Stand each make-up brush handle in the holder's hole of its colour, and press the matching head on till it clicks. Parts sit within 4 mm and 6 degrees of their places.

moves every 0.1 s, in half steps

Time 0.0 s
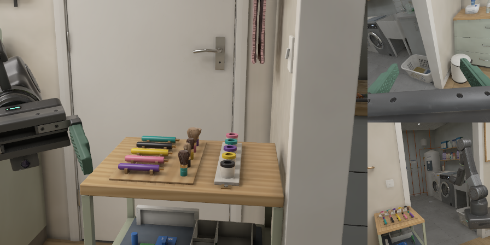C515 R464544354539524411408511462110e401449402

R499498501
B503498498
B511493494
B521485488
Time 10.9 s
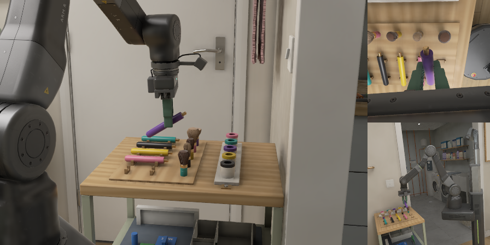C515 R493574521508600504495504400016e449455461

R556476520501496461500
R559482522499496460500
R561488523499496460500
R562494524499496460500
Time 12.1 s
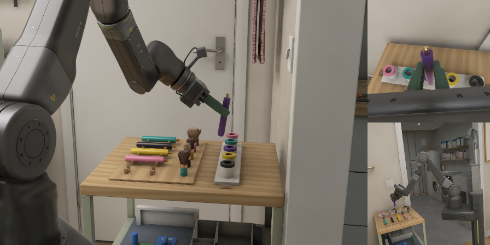C515 R530572537581559507508501400016e459469479

R523520509500496477500
R511510505501496487500
R504502500
hold
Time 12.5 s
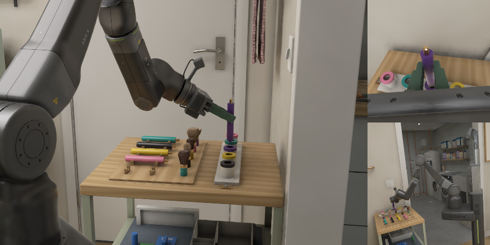C515 R534575539587549509511500401016e463474483

hold
R499498497
R499500497
R500508496
R499518494
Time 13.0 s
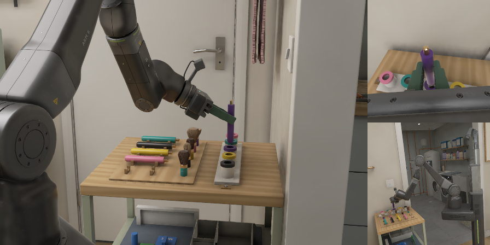C515 R534577539587549509511500401016e463474484

R499524494
R499528497
R499534497
R499538497
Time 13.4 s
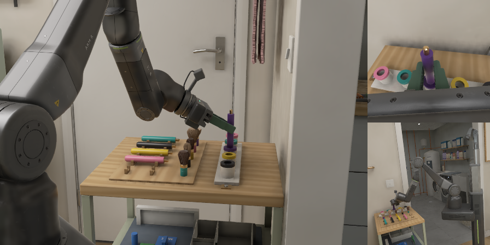C515 R534583539587549509511500401016e465478487

R499534497
R501524498500500500522
R499512497
hold
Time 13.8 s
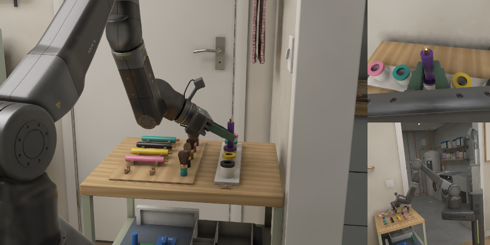C515 R534588538587549509510500401016e467482490

hold
hold
hold
hold
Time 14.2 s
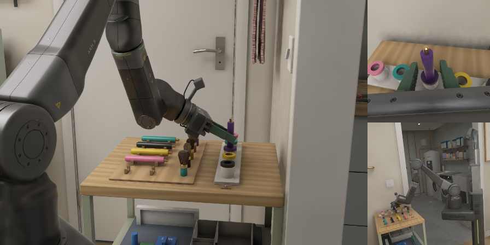C515 R534588538587549509511499401038e467482490

hold
hold
hold
hold
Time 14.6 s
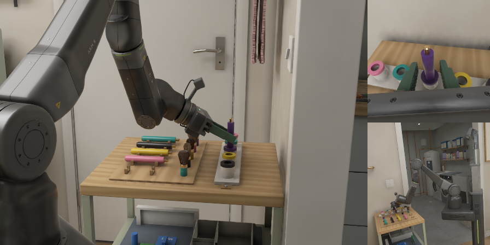C515 R534588538587549509511499401038e467482490

R485490498501500503500
R468480494502502508500
R449474495502502520500
R442474495500504531500
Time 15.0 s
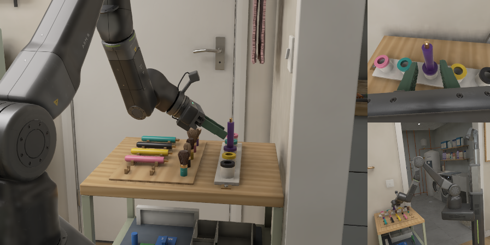C515 R526584538581558509510501400038e462477487

R449482499500506535500
R461492502500506538500
R470496503502504539500
R468494502502504539500
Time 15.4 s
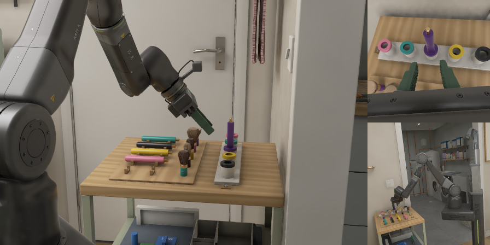C515 R518583539563577506505504400038e455470481

R466496502500506538500
R465496504499506539500
R466496502501504540500
R466492502502504539500
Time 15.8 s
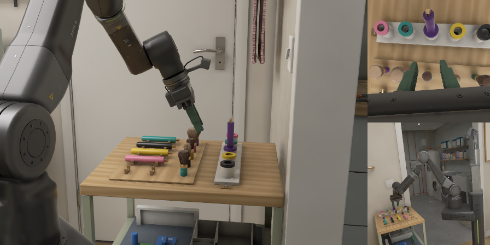C515 R511582540539592505501505400038e454467478

R466492502502506539500
R466492502499506539500
R466494502499504539500
R465494504501504540500
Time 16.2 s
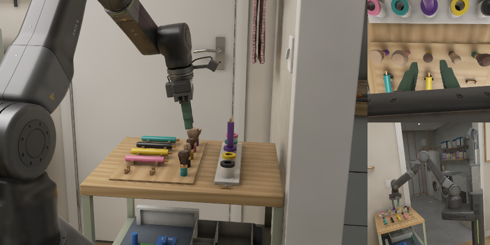C515 R504581541512599504496505400038e456467477

R465496504501506540500
R465498504502506539500
R467502503502504539500
R467506503502504539500
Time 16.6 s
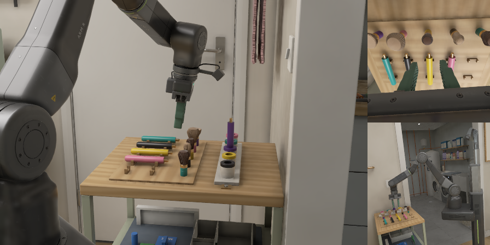C515 R497581543483598506491504400038e460469478

R467510503499504539500
R467508503500504538500
R472508504501504536500
R475506503501504533500
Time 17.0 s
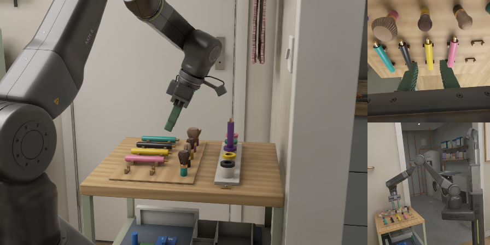C515 R490583544458590507487501401038e467473481

R481504500500504523500
R489500498502502513500
R495500497
hold
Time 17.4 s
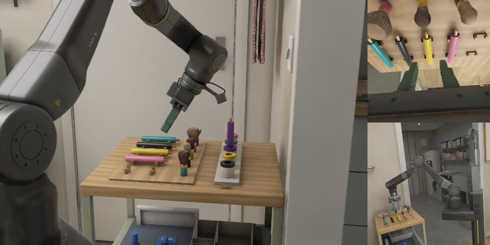C515 R488584544450586508486501401038e469476482

hold
hold
R494512499
R484532499
R473556502499500502500
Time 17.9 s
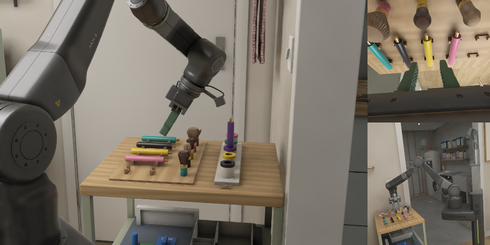C515 R487587544450586508486501401038e469477484

R466570505
R470564503
R478546501
R486528501
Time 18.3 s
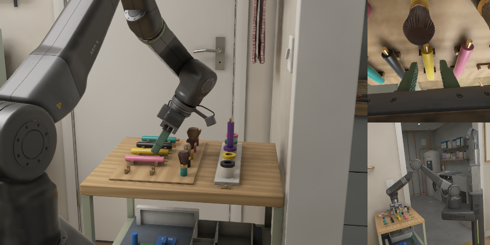C515 R481600545450586507486500401038e469483489

R489518498
hold
R498500499
hold
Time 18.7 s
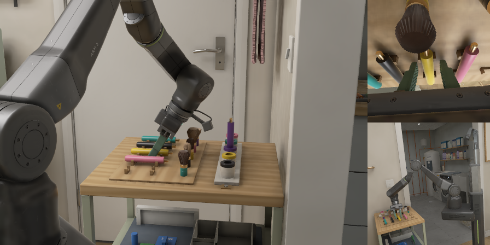C515 R479602546450586507486500401038e469484490

R499498497500500500462
hold
hold
R501498498
hold
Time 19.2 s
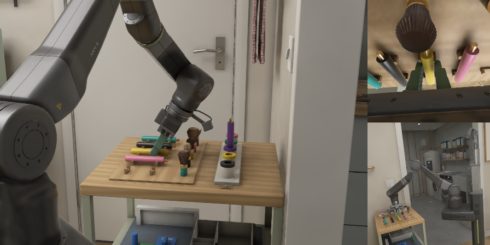C515 R479602546450586507486500401017e469484490

hold
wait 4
R499482497
R502462497499500497500
R511446493499498486500
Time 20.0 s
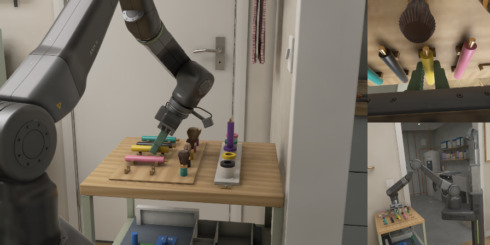C515 R480599546451587507486500401016e468482489

R521440489498498473500
R528442485498498466500
R533448485497498463500
R534452486495498462500
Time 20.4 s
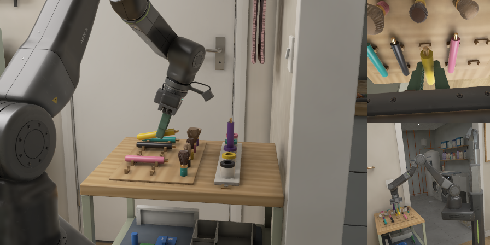C515 R485587543471596505487501401016e461472481

R533450485496498460500
R534450483496498460500
R535452482496498460500
R539458482496498460500
